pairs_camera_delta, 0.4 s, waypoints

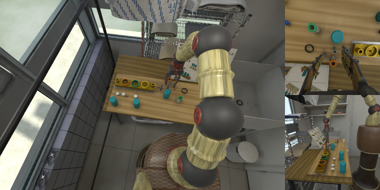R 230 -108 1082, -1 44 90, -100 -5 1, 68. Base. Camera 1070, 0 -44 -90

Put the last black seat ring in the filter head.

position x=+108 y=+21 z=+13 rotation rx=-0.1 ry=+0.4 rz=-0.2 | base forward=+0 left=+0 turn_left=+0.0
